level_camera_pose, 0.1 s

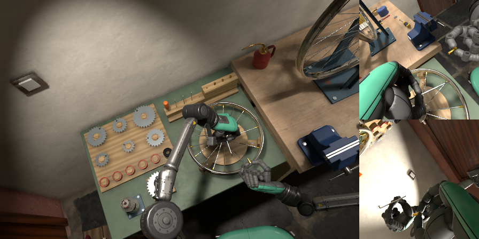R 133 908 229, -34 -25 90, -93 0 -36, 0, tips 18 35 106, 19 55 108, 6 45 64, -10 41 58, -22 41 52. L 66 934 312, -1 97 -23, -96 -7 -26, 0, tips 17 -39 106, 19 -52 108, 7 -44 65, -10 -42 57, -22 -42 52. Base. Camera 1181, -10 91 39, 99 11 0
R533727307466475590407500464000t500500500i500500500m500500500r500500500l500500500 L517733328499597477404493474000t500500500i500500500m500500500r500500500l500500500 B500500500

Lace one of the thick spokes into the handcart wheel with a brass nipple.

R532727308466475591407500465000t501503498i501496498r500501499l501500500 L516734329499597477404493474000t500496498i500503499l501501501 B481498479
